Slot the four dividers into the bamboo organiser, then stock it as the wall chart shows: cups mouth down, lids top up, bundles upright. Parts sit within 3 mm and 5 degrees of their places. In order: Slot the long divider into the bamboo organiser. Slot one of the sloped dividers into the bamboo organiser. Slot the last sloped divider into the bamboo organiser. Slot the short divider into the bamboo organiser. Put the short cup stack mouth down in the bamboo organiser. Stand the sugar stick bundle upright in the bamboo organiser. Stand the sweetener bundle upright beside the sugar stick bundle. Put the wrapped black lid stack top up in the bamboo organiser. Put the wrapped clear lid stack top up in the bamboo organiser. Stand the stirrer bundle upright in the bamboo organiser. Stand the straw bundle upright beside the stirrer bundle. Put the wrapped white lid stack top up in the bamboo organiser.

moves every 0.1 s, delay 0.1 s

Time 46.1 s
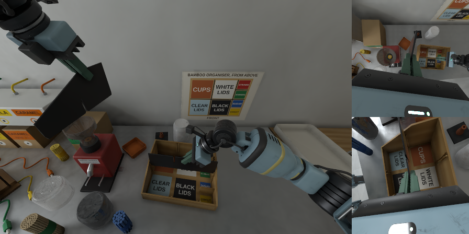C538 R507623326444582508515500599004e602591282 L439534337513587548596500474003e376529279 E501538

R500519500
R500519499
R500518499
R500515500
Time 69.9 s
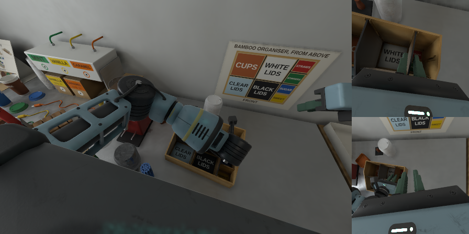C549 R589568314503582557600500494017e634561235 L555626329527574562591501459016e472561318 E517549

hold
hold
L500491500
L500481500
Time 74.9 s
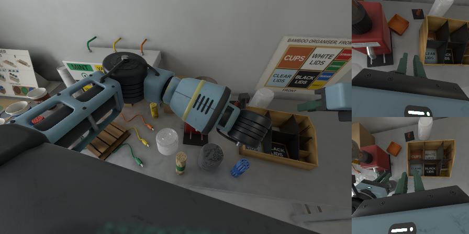C549 R589567314503582557600500494017e636561236 L555602328527574562591500459016e472546320 E517549

B491530493
B491528493
B492526494
B492524494
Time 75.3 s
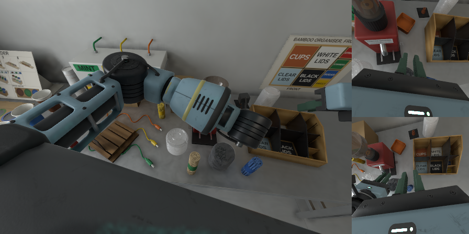C549 R589567314504582557600500494017e636561235 L556602328528574562591500459016e471546320 E517549

B493522495
B494520495
B495517496
B495515497
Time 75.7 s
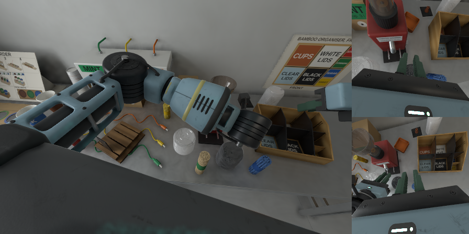C549 R589567314504582557600500494017e636560235 L556602328528574562591500459016e471546321 E517549

B496512497
B497509498
B498507498
B499505499
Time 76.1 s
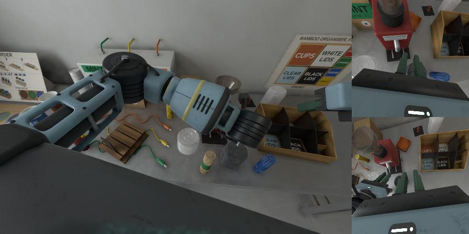C549 R589567314504582557600500494017e635561235 L556602328528574562591500459016e471546321 E517549

hold
B500503500
B499507498
B498512497
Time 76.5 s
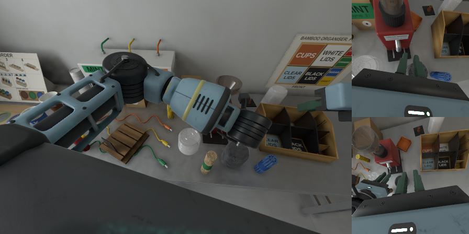C549 R589568314503582557600500494017e634560235 L555602328527574562591501459016e470546321 E517549

B497517496
B497522495
B497526494
B496529493
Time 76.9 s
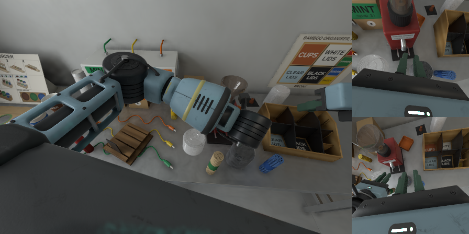C549 R589567314503582557600500495017e636561235 L555602328527574562591501459016e471546320 E517549

B496532492
B495535491
B495536491
B495537491
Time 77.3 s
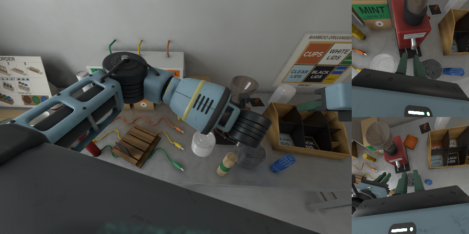C549 R589568314503582557600500495017e636560235 L555602328527574562591501459016e472546320 E517549

B495537491
B495536492
B496534492
B496532492
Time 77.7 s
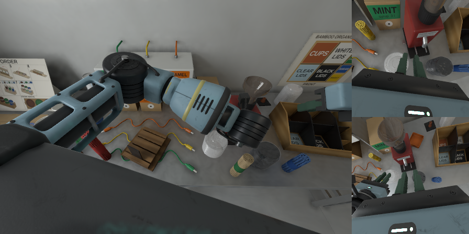C549 R589567314503582557600500494017e637561235 L556602328528574562591500459016e472546320 E517549

B496530493
B496527494
B497523494
B498518495
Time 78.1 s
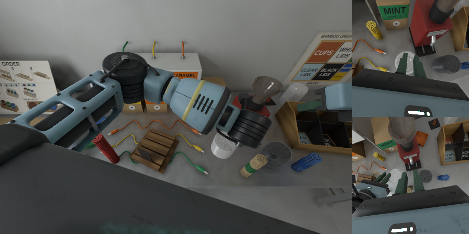C549 R589567314504582557600500494017e636561235 L556602328528574562591500459016e471546320 E517549

B498513497
B499509498
hold
hold
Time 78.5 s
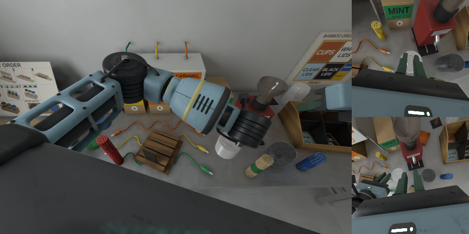C549 R589567314504582557600500494017e635561235 L556602328528574562591500459016e470546321 E517549

hold
hold
hold
hold
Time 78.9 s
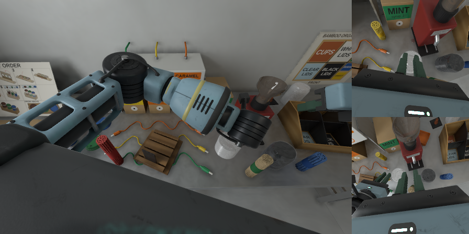C549 R589568314503582557600500494017e634560235 L555602328527574562591500459016e470546321 E517549

R490504500500497500509 L493493502
R479509499499494500500 L485484504499501500500
R466514499499490499500 L476475507
R457517500499488499500 L470469510499501501500
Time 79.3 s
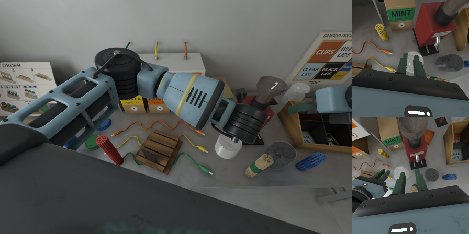C549 R583570314500583556600499501026e633562237 L551597329528574561591500458016e466544322 E517549

R451520499499486499500 L466465510499501501500
R450521499499485500500 L464463510499501501500
R449521498499485500500 L463464511498502501500e456477503
R448521498499485499500 L461466512e454478501
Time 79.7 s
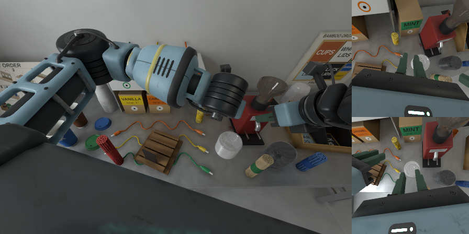C549 R562579313489583554598499522026e628567246 L536582334528576559590500456016e451536326 E517549

R448521498499485499500 L458468513499501501500e452483498
R448522498498485499500 L456473513498502501500e450489496
R448519498499485500500 L454475514e448491492
R449522497499485500500 L452483514498501501500e448498490
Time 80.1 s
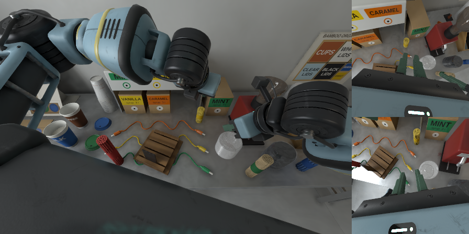C549 R539588312479585549590498543026e617573258 L518568339530577556589500454016e429528325 E517549

R449520498499485500500 L451485515498502501500e447501486
R449521498499485499500 L450491515498502502500e448504483
R449521498499485499500 L449496515498502502500e449507480
R449521498499485500500 L450498515498502501500e451509477
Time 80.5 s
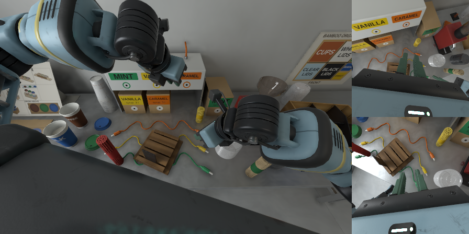C549 R517597311469586541578498563026e604579267 L496563345530579554587500451016e406529319 E517549

R449522497498485500500 L453503514498502501500e455512476
R450520497499485500500 L457504513499502501500
R450520497499485499500 L467505510
R450522497499485499500 L477506507499501501500
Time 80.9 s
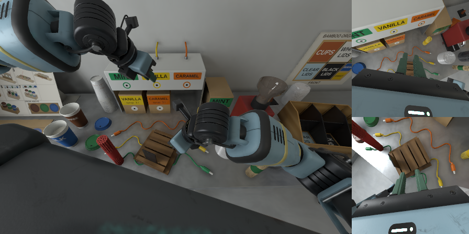C549 R495606310461587531562499579026e589582274 L476564351530581551586500449016e387533309 E517549

R453519497499486500500 L488502504
R459517498499488500500 L495501502
R468513498499490500500
R478509498500493500500
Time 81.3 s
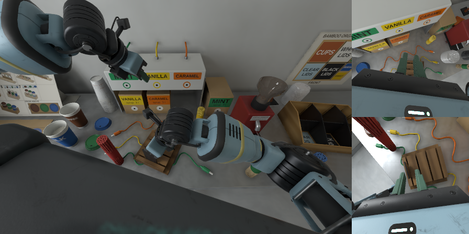C549 R475614309457588522545500589026e573584279 L471565353530581550585500448016e382535305 E517549

R488505499500496500500
R495502500
hold
hold
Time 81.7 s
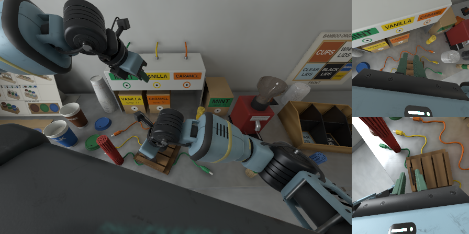C549 R470616309456588519540500592026e568585280 L471565353530581550585500448016e382535305 E517549

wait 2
R501508499500500501493
R502517499500501501500
R503521499500501500494
R502520500
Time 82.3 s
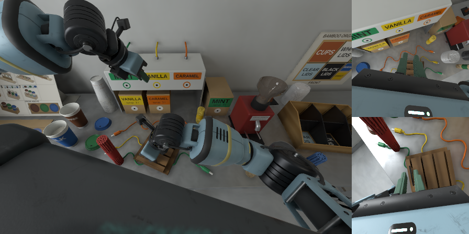C549 R471621309456587520540500591016e568587278 L471565353530581550585500448016e382535305 E517549

R501520500
R500517500
R500510500
R500504500
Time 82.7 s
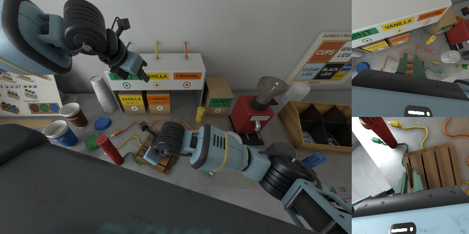C549 R471629308456588520540500591016e569590276 L471565353530581550585500448016e382535305 E517549

hold
hold
R500500500500500501494
hold
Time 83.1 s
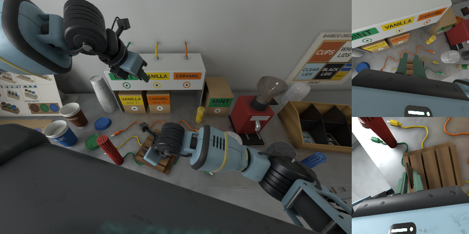C549 R471629309456587520540500591016e569591276 L471565353530581550585500448016e382535305 E517549

hold
R500499500500500500497
hold
R500500500500500499497
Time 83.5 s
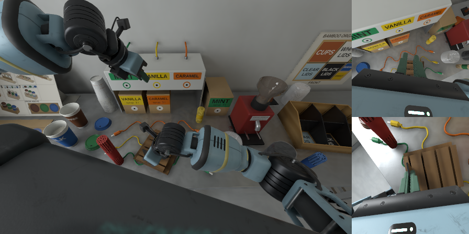C549 R471629309455587520540500591004e569591276 L471565353530581550585500448016e382535305 E517549

hold
hold
R500500500500500500504
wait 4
R500489500 L491502504500499500540
R503478500500501500500 L480506509500499500540
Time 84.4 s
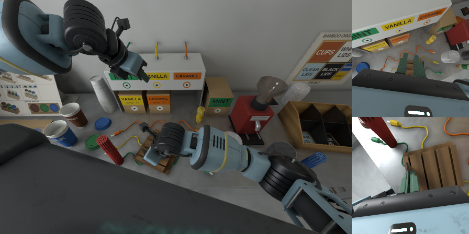C549 R471629308456588520540500591004e569591276 L471565353530581550585500448016e382535305 E517549

R515472501500505500500 L468509515500498500540
R531473502500509500500 L460512519500497500540
R544477503500512500500 L456512521500497500540
R551481503500515500500 L454513523500497500500
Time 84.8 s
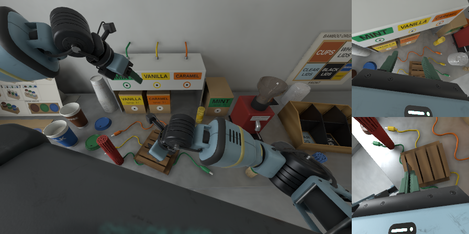C549 R481617309458587524549500587004e575587277 L456570360528581551587500451071e375539299 E517549

R554483503500516500500 L453514523500497500500
R554484504500516500500 L452514523500497500500
R554484504500516500500 L452513523500497500500
R554484503500516499500 L452513524500497501500
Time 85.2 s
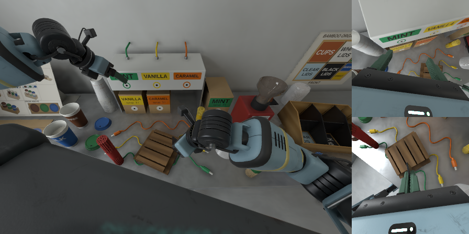C549 R504610311464587534568500573004e592585272 L435576370526581552589500455089e367543289 E517549

R554483503499516499500 L452514524500497501500
R554483503499516500500 L452514523500497500500
R554484503500516500500 L452513523501497500500
R554484503500516500500 L453513523501497500500
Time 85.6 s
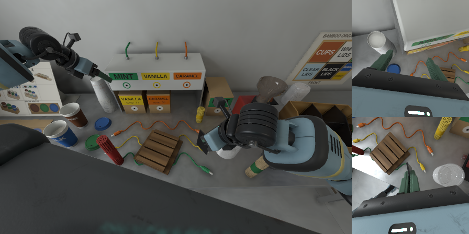C549 R527602312473587541584500554004e608581263 L414582380524582553591500459089e364545285 E517549

R554483503500516500500 L456513521500497500500
R555483503500516500500 L460512519500497500500e501498503
R555484503500516499500 L469509515500497501500
R554484502499515500500 L478505511
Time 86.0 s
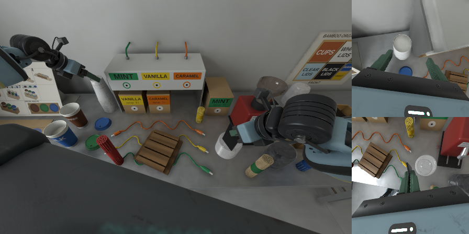C549 R551595313484587546595500533004e621576252 L396587388522582554593500463089e365546284 E517549

R554483502500515500500 L489504506
R554483502500516500500 L495502503
R551484502500515500500e516483477
R546486502500514500500
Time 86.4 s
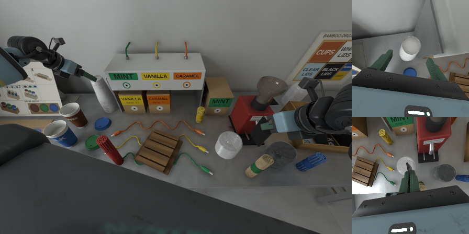C549 R575588314495588548600501510004e630570241 L391588391521582554593501463089e365546286 E517549

R536489501500511499500
R525493500500507499500
R513496501500504500500
R505498501
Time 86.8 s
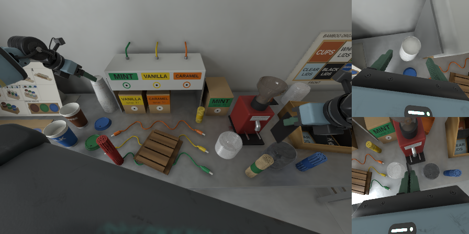C549 R589584314502587548600500496004e634565234 L391588391521582554593501463089e365546286 E517549

hold
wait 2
L502508505500500500496
L505517510
L506522513500500499496
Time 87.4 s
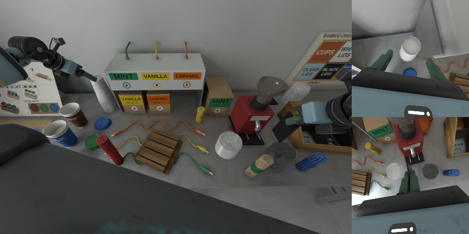C549 R589583314502588548600500495004e634565233 L392589392520582554593501464085e366546287 E517549

L506522514
L505521513500499500497
L505520512
L505519511
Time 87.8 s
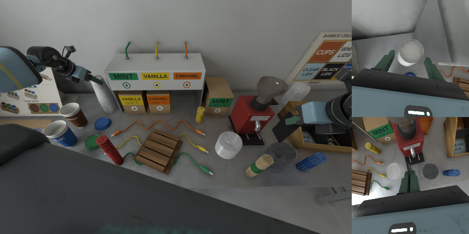C549 R589583314502588548600500495004e634565233 L394599397521582554593500464078e370548292 E517549

L504516510501500500496
L502510506
L501504502500500500496
hold
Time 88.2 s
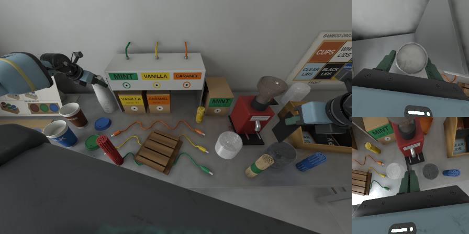C549 R589583314502588548600500495004e634565233 L396605401521581555593500464074e373550296 E517549

L500500500500500500496
hold
L500500500500500500496
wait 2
L500489500500500500496
L500477500
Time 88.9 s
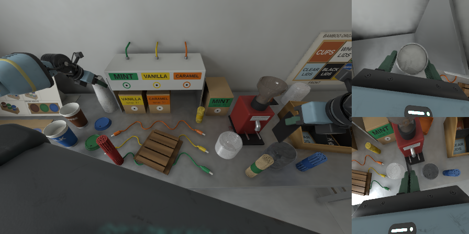C549 R589583314502588548600500495004e634565233 L396606402520581554593500464068e373550297 E517549

L500463500
L500455500
L501449500
L501447500e502484502
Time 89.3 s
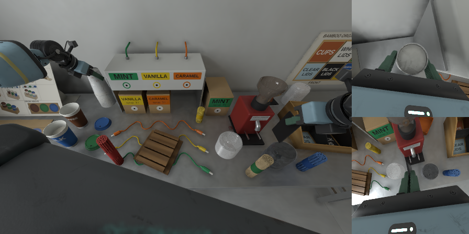C549 R589583314502588548600500495004e634565233 L396592401521581554593500464068e372546296 E517549

L501446500
L500445500
L500446500
L501445501
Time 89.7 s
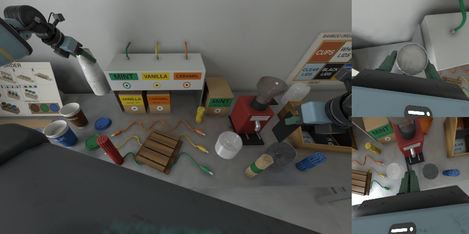C549 R589584314502588548600500495004e634565233 L396569401521581554593500464068e374540297 E517549

L501446500
L502446499
L505447495
L510450490e509477501
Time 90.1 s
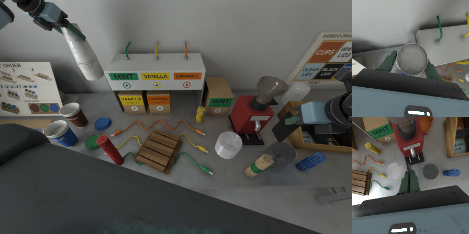C549 R589584314502588548600500495004e634565233 L396545401521581554593500464068e379532302 E517549

L519458480501502500500
L526468471500504500500
L532483464500505500500
L535498461500504500500
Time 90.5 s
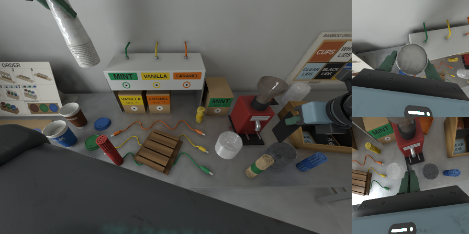C549 R589583314502588548600500495004e634565233 L404526392523581554592500462068e380525300 E517549

L535510461500504500500
L535516461499504500500
L534522462499504500500
L533525463500504499500
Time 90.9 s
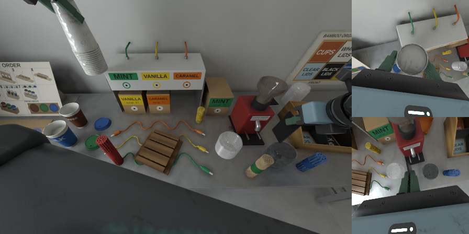C549 R589583314502588548600500495004e634565233 L419529376525581553590500456068e373529294 E517549

L532528464500505499500
L531529465499505500500
L530529468499504500500
L526527471499503500500
